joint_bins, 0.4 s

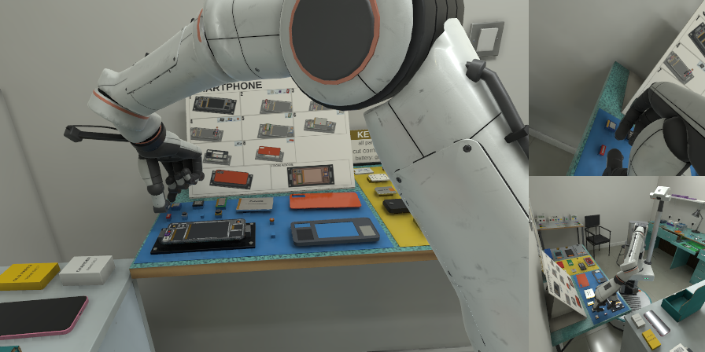R joints 14 29 78 -54 65 52, 723 -260 36, -1 -1 -100, 39 -92 0, 6, tips 24 47 155, 25 86 157, 9 62 106, -14 57 94, -31 56 85. Torso joints 421. Camera 199 216 378, 47 -79 -39, -87 -48 -6

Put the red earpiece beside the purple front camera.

127 129 128 128 127 130 11 128 128 128 128 128 128 128 128 128 128 128 128 128 128 128 128
